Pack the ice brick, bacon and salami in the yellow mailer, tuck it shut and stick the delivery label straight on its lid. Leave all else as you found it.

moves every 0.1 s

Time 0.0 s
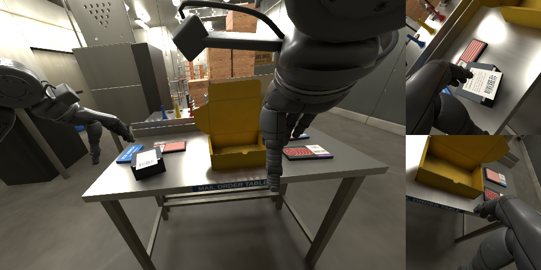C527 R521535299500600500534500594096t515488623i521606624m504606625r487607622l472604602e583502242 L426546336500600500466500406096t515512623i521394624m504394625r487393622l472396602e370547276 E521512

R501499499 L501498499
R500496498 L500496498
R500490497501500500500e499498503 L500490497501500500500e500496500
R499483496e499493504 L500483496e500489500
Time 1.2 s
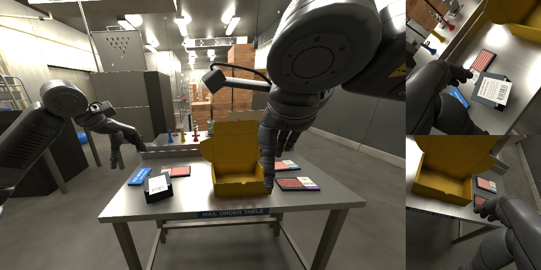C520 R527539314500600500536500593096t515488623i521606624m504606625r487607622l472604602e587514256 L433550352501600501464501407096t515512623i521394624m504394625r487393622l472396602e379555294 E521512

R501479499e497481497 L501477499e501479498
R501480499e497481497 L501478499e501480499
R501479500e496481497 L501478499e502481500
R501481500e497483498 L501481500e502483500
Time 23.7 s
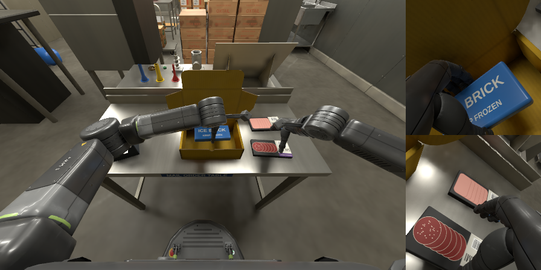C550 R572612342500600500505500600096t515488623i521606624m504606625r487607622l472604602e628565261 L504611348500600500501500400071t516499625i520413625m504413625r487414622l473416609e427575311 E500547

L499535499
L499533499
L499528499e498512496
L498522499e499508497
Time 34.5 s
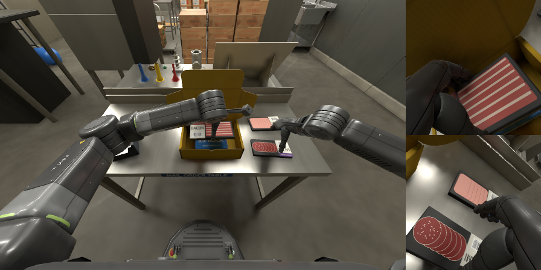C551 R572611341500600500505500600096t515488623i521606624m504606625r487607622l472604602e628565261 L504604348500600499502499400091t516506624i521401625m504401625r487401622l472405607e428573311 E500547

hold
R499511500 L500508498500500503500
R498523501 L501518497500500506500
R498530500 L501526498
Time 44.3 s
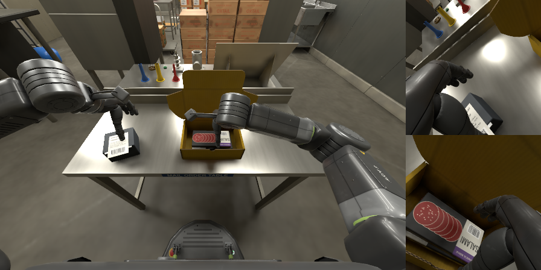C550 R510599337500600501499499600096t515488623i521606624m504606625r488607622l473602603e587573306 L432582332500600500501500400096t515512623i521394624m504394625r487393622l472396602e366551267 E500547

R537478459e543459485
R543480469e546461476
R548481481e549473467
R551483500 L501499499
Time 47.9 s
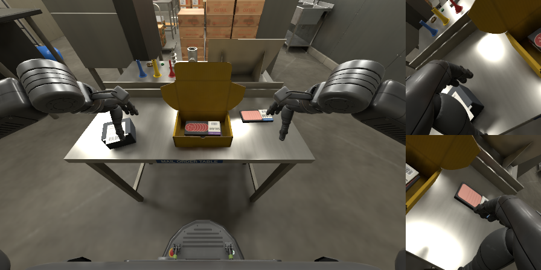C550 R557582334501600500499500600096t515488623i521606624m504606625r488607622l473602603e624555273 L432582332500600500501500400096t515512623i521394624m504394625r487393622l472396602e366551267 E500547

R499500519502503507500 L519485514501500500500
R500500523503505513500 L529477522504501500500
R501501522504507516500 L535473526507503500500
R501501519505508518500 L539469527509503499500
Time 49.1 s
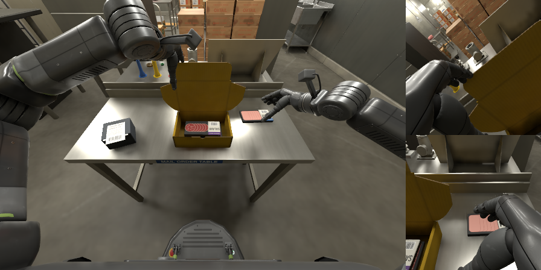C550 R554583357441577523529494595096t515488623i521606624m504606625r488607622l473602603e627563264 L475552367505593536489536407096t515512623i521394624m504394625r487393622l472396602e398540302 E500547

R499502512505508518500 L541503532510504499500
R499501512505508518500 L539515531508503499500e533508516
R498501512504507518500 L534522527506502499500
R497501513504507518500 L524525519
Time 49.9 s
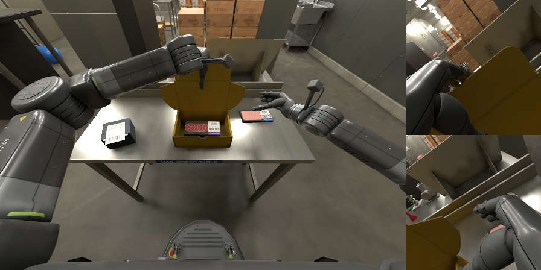C550 R552584369418535545550504587096t515488623i521606624m504606625r488607622l473602603e625574263 L495563384507588546486547413096t515512623i521394624m504394625r487393622l472396602e415547311 E500547

R497502517504508518500
R496502519505508518500
R496503521504507517500
R496502523503505511500
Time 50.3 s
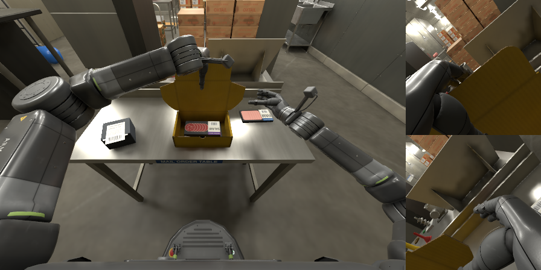C551 R551585378418511555556513582096t515488623i521606624m504606625r488607622l473602603e618588266 L496563384507588546486547413096t515512623i521394624m504394625r487393622l472396602e415547311 E500547

R496500523502502505500
R497499515
hold
L499498498
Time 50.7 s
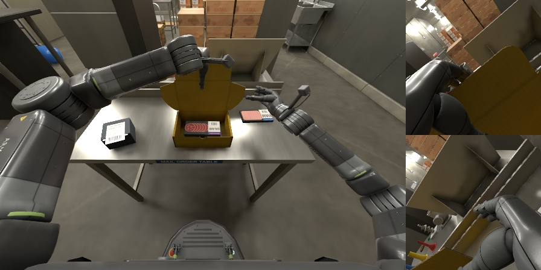C551 R550585384418506557557514581096t515488623i521606624m504606625r488607622l473602603e614592270 L496563384507588546486547413096t515512623i521394624m504394625r487393622l472396602e415547311 E500547

R499498498
hold
hold
hold
R498499499 L498499499
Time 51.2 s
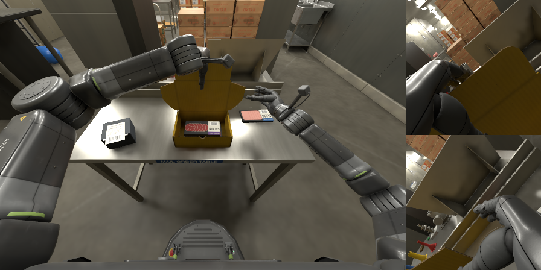C551 R550585384418506557557514581096t515488623i521606624m504606625r488607622l473602603e613592270 L496563384507588546486547413096t515512623i521394624m504394625r487393622l472396602e415547311 E500547

L498499499
L498499499
hold
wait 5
Rt500508501i500496501m500496500r500496500l500496502 L498507495504500500500
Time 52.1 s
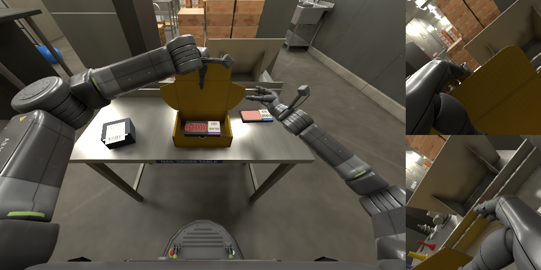C551 R550585384418506557557514581096t515488623i521606624m504606625r488607622l473602603e613592271 L495563384507588546486547413096t515512623i521394624m504394625r487393622l472396602e415547311 E500547

Rt500514501i500491501m500490500r500491500l500492504 L498515491508500500500
Rt500515501i500488501m500488500r500488500l500489505 L498516486509500499500
Rt500513500i500488500m500488500r500488500l500490503 L498512482508500499500
Rt500506500i500488500m500488500r500488500l500495502 L499509477507499500500e494508498
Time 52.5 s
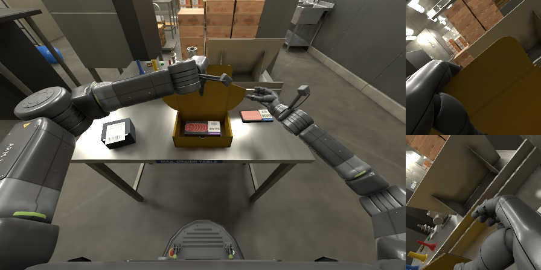C551 R550585384418506557557514581074t515504624i521593626m504594625r488594622l473590609e613592271 L495568379508582556486557419096t515512623i521393624m504394625r487393622l472396602e411553310 E500547

R499499499t500506500i500496500m500495500r500495500l500497500 L499510475507499500500e495507498
Rt500503500i500495500m500495500r500495500 L499511480510500501500i500502500
Rt500505500i500499500m500500499r500497500 L499516487514500501500i500502501
Rt500508500i500496500m500498500 L499522493516500501500
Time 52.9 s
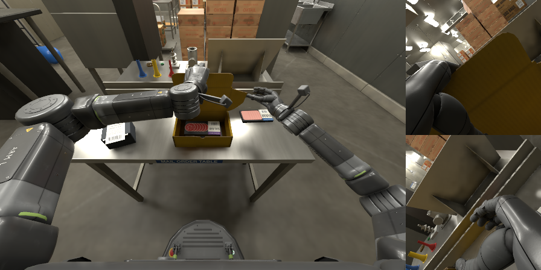C550 R550585385418506557557514581061t515509624i521585625m504586625r488586622l473587609e613592271 L495571372507573568486568428096t515512623i521394624m504394625r487393622l472396602e409557309 E500547

Rt500501500i500499500 L500524498517500500500
Rt500497500m500498500 L500524505518500500500l500502501e502525497
Rt500496500 L500528513517500500500e504524497
Rm500499500 L499528518516500501500
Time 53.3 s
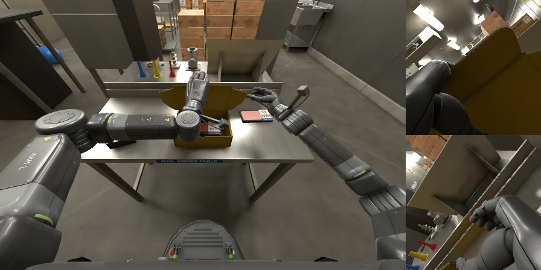C550 R550585385418506557557514581059t515510624i521584625m504585625r488585622l473587609e613592272 L495578374507554584486584447096t515512623i521395624m504394625r487393622l472397603e410567309 E500547

L500523516516500500500
L500519510515500500500i499500500l501500500
L500517506513500500500
L499512503508500501500
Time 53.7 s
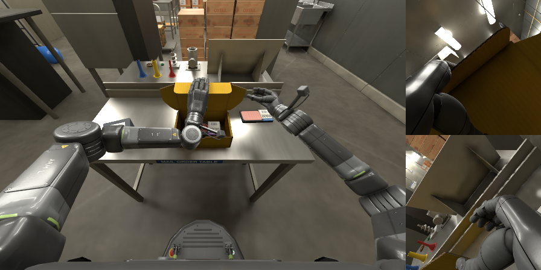C550 R550585385418506557557514581059t515510624i521584625m504585625r488585622l473587609e613592271 L495584378507535594486593467096t515512623i520389622m504394625r487393622l472397603e413575307 E500547

Li501507503
L499506502i501510504
Li502511504
Li502513505
Li502514505
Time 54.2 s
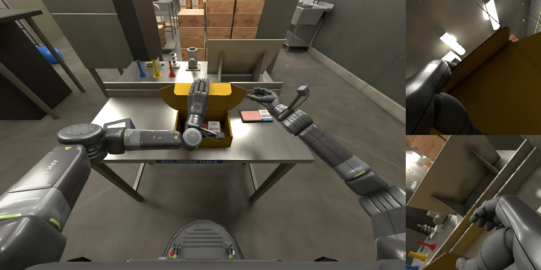C550 R550585385418506557557514581059t515510624i521584625m504585625r488585622l473587609e613592271 L495585379507531595486594470096t515512623i521388622m504394625r487393622l473397603e413576307 E500547

Li502515505
Li501516505l500499500
R499500501 Li501516505l500500501
Li501516505
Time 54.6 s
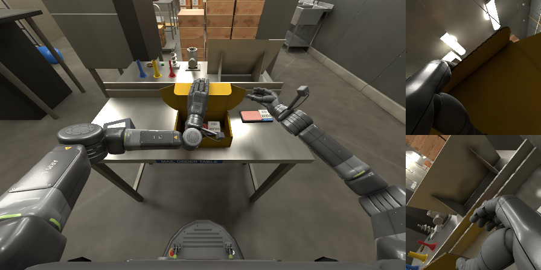C550 R550585385418506557557514581059t515510624i521584625m504585625r488585622l473587609e613593271 L495585379507531595486594470096t515512623i521391623m504394625r487393622l473397603e413576307 E500547

Li501516505l499499499
Li501517505
Li501518505
Li501518505
Li501518505
Li502517504l499496498
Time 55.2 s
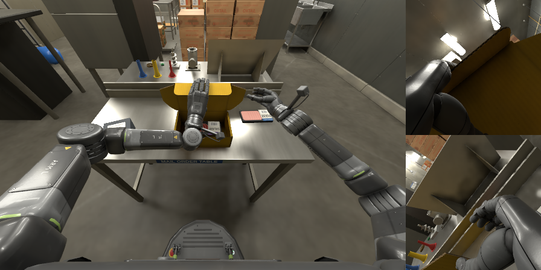C550 R550585385418506557557514581059t515510624i521584625m504585625r488585622l473587609e613593272 L495584379507531595486594470096t515512623i521392623m504394625r487393622l472398604e413576307 E500547

hold
Ll499495497
Li501517505
Li501518505
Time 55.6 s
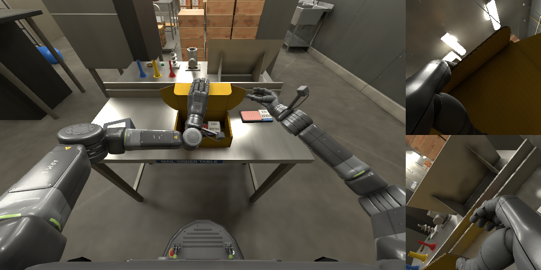C550 R550585385418506557557514581059t515510624i521584625m504585625r488585622l473587609e613593271 L495584379507531595486594470096t515512623i521393623m504394625r487393622l471394601e413576307 E500547

Li501517504
Li501517504
Li501516504l501500500
Li501516504l501501501
hold
Ll500501501
hold
Ll500501501
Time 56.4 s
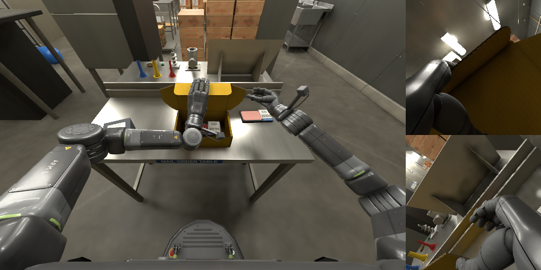C550 R550585385418506557557514581059t515510624i521584625m504585625r488585622l473587609e613593272 L495584379507531595486594470096t515512623i521393623m504394625r487393622l472395602e413576307 E500547

hold
hold
L500499500495500501500t500489502i500510504m500506500r500506500
L500490498492500501500t500483502i500507503m500511500r500511500e495486503
L499482497491500501500t500484501i500506502m500512500r500511500
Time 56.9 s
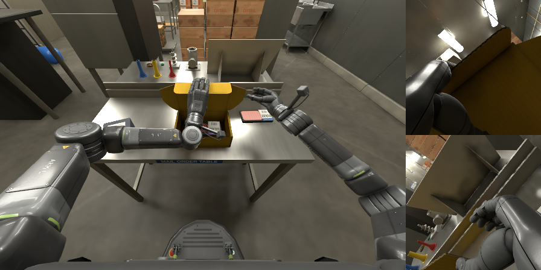C550 R550585385418506557557514581059t515510624i521584625m504585625r488585622l473587609e613592271 L496582378507536593486593466090t515503624i521396625m504399625r487399622l472396602e412574307 E500547

L499479495492500501500t500488500i500502501m500512500r500511499
L499477494493500501500t500496500i500498499m500512500r500511500
L497476494493501500500t500498500i500496499m500499500r500501500
L486481496t500491500i500502500m500501500r500498500e486484497
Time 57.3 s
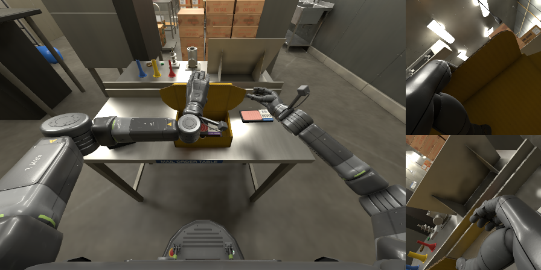C551 R550585385418506557557514581059t515510624i521584625m504585625r488585622l473587609e613592271 L495574375507546589485588455072t515493625i521400626m504412625r487411622l472396602e410568307 E500547

L475486498498500500500t501485499i500507501m500501500r500499500e476488492
L467484499499500498500t501483498i500509501m500505499e471489488
R499499499 L465480500498500494500t500506500i500500499m500503500r500505500l500503502e470489486
L469479502496500489500i500502498m500503500l500507504
